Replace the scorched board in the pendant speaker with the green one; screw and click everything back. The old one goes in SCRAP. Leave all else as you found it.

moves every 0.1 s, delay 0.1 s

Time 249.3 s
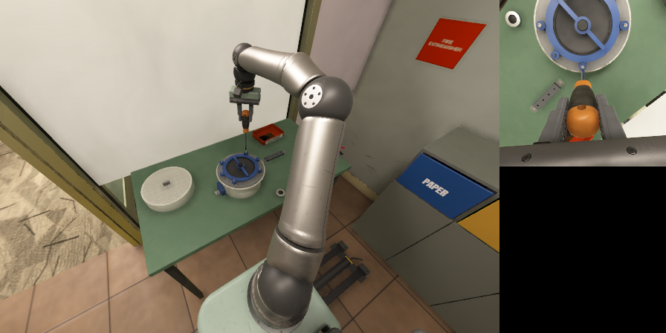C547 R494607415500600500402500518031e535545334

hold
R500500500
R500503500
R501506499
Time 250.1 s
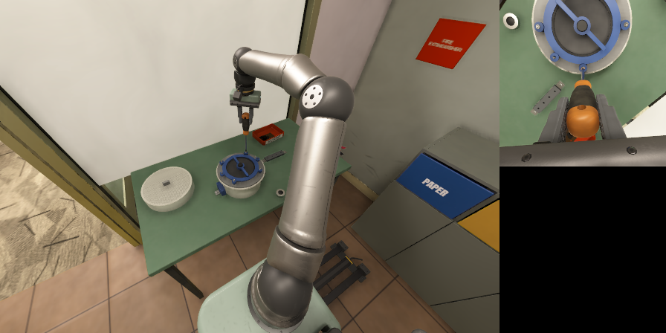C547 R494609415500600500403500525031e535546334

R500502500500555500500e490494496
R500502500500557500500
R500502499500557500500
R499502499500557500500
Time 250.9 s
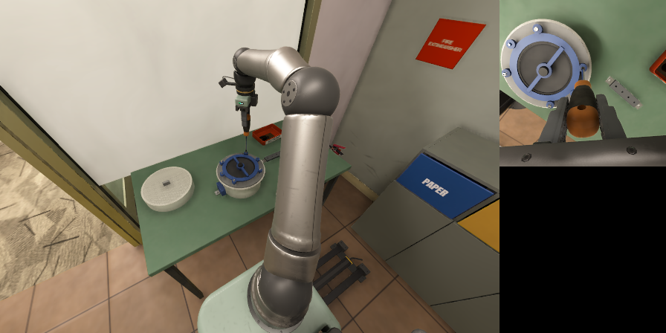C547 R494610414500600500535500594031e525540330

R499502499500557500500
R499502500500558500500
R498502500500558500500
R498502500500557500500
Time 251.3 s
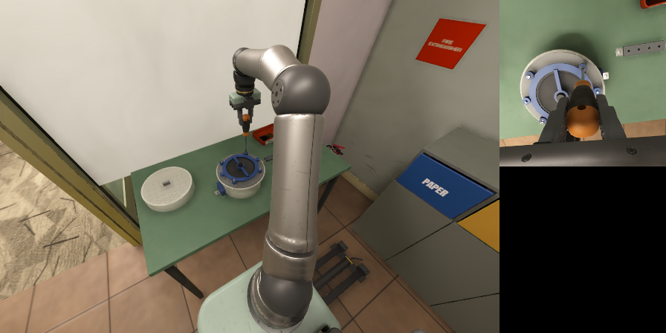C547 R494610414500600500597500524031e519538328

R499502501500557500500
R499502501500558500500
R499502501500558500500e493499499
R500502501500557500500
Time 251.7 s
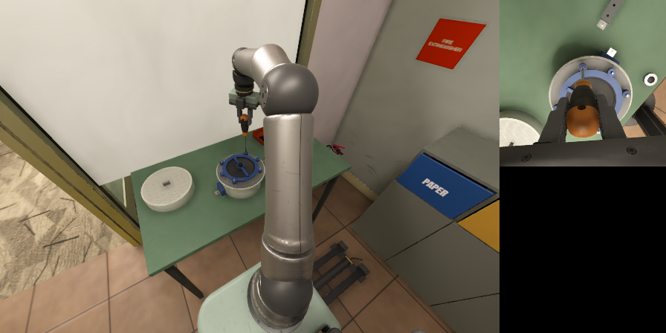C547 R493610414500600500581500441031e514538327

R500502501500557501500
R500502501500557500500
R499502501500558500500
R500502501500558500500
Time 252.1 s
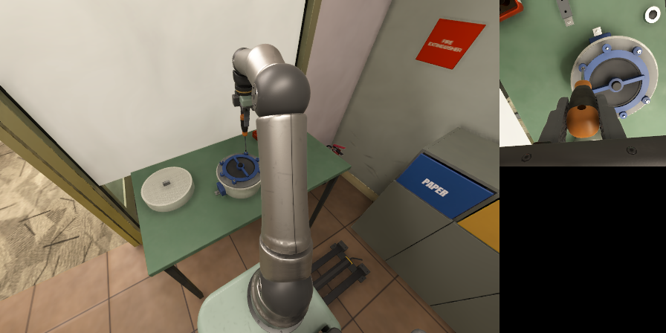C547 R494610415500600500508500400031e510538327

R500502501500557500500
R500502501500557500500
R501502501500557500500
R501502500500553500500e493501498
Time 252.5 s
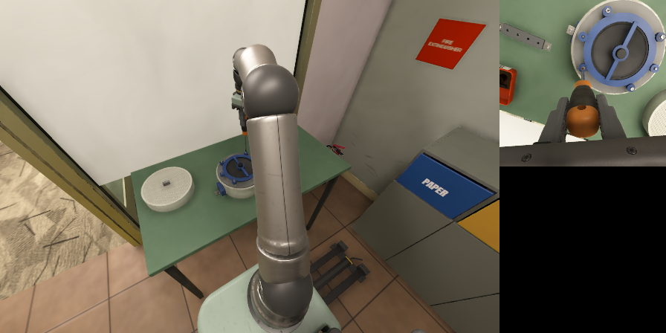C547 R494610415500600500438499422031e506538327

R500502500500534499500
hold
R500502500500502500500
hold
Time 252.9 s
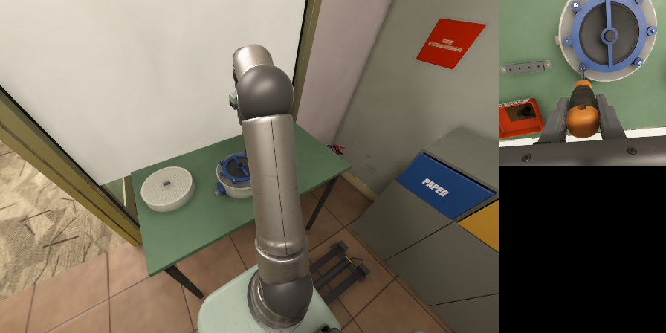C547 R494610415500600500412500453031e504538326

R500501500500496500500
R499496500500475499500
R499491500500453500500
R499493500500444500500
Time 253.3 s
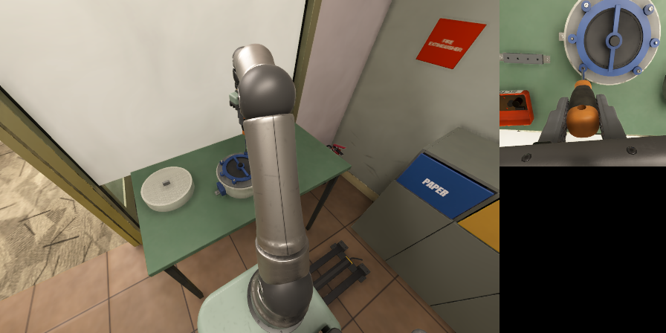C547 R494608415500600500435500424031e506538326

R500499500500442500500
R499502499500441500500
R500502499500441500500e513499501
R500502499500441500500
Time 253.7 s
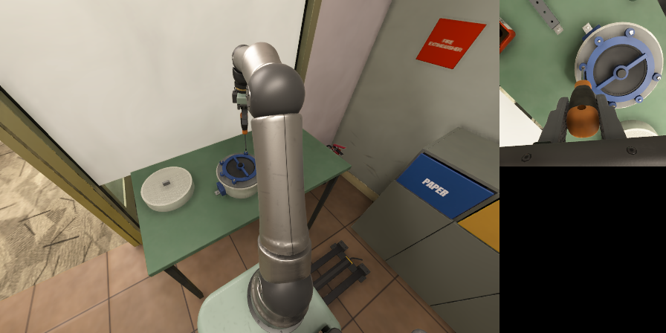C547 R494608415500600500507500400031e508537326

R500501499500441500500
R499500499500441500500
R500500499500441500500
R501500500500442500500
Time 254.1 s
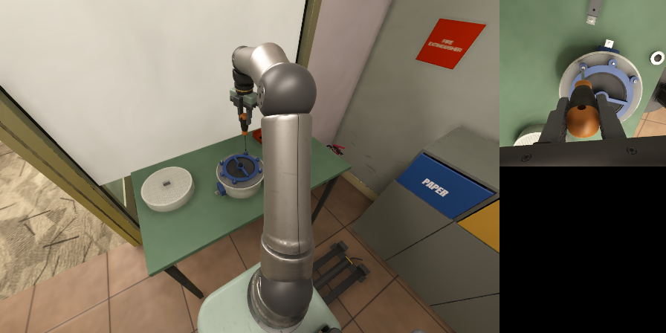C547 R494609414500600500588500453031e514538327

R501500499500441500500
R501500499500441500500e513503503
R500500500500441500500
R501500501500441500500
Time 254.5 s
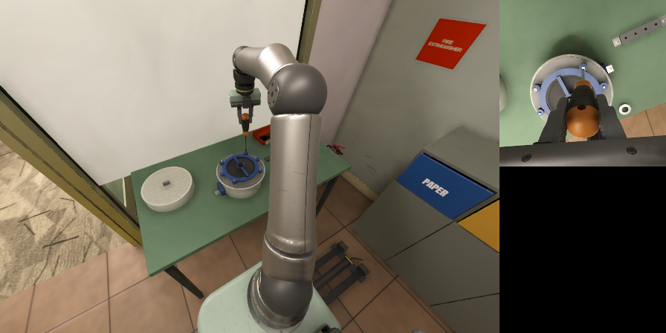C547 R494608414500600500592500539031e520538328

R501500500500441499500
R501500500500442499500
R500500500500442500500e514504505
R500500501500441500500
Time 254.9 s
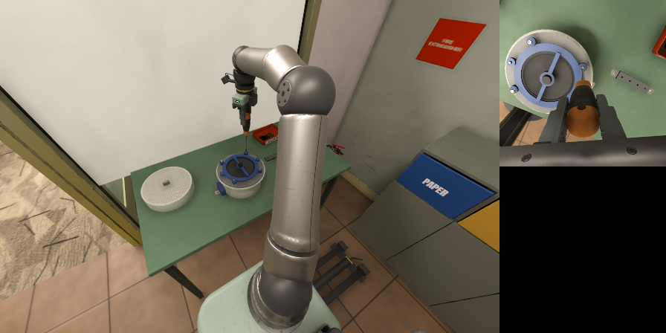C547 R494609414500600500538500593031e523539329

R501500501500441500500
R500503500500441500500
R500505500500449500500
R500504500500491500500
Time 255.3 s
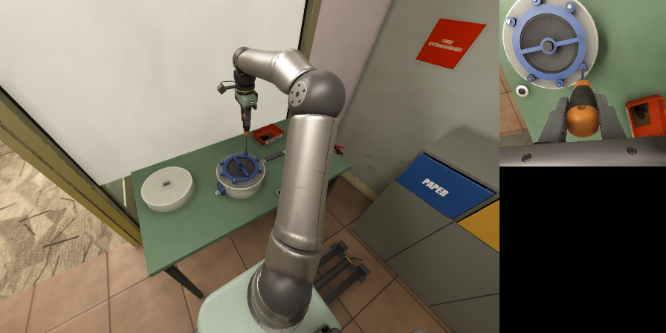C547 R494610415500600500446500584031e529542332

R500502500500535500500
R500502499500555500500e490496496
R499502499500560500500
R499502499500561500500
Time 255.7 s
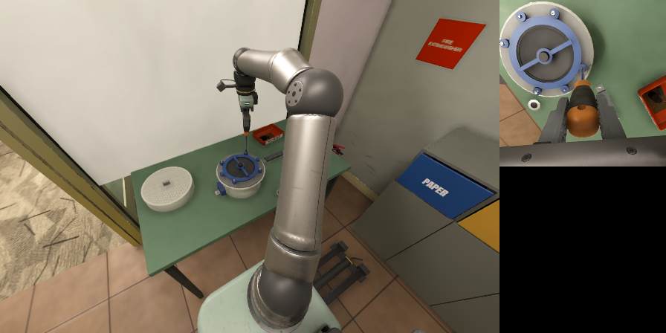C547 R494610414500600500510500599031e526540330

R499502500500560500500
R499502500500560500500
R499502500500561500500
R499502500500561500500
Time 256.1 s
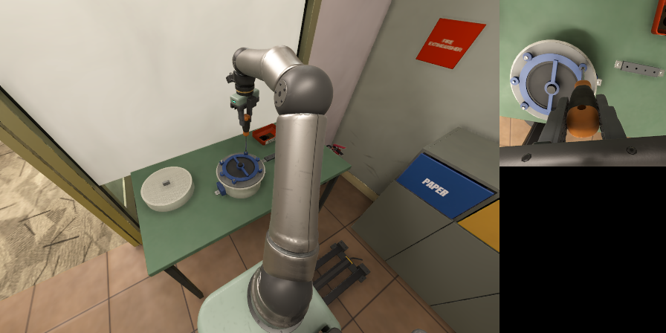C547 R494610414500600500577500564031e521539329

R499502500500560501500e492498498
R499502501500560501500
R499502501500561500500
R499502501500561500500
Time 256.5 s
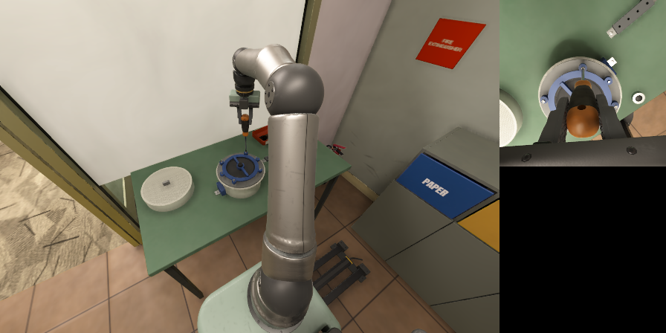C547 R494610414500600500598500480031e517538328

R499502501500561500500
R500502501500561500500
R500502501500560500500
R500502501500560500500
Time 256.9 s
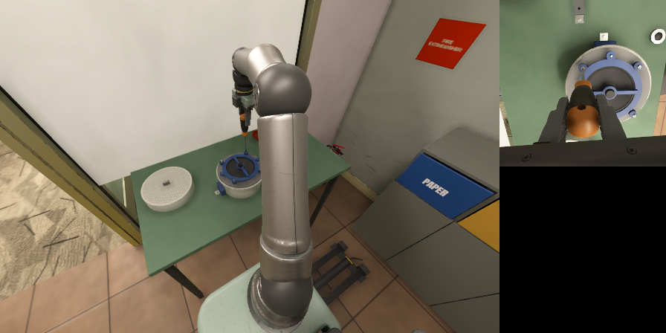C547 R494610415500600500535500406031e510538327

R500502501500561500500e492499499
R500502501500561500500
R501502501500560500500
R500502500500560500500
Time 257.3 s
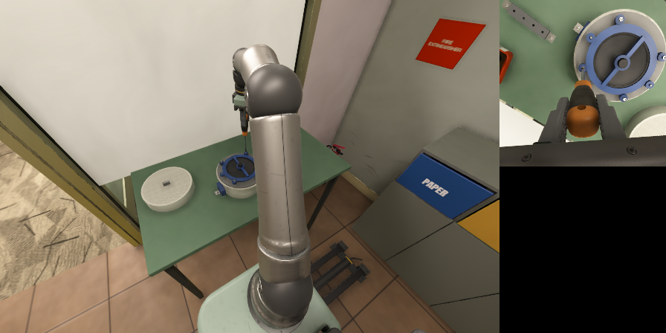C547 R494610415500600500458500409031e508538327

R500502500500556500500
R500502500500536500500
R500502500500514500500
hold
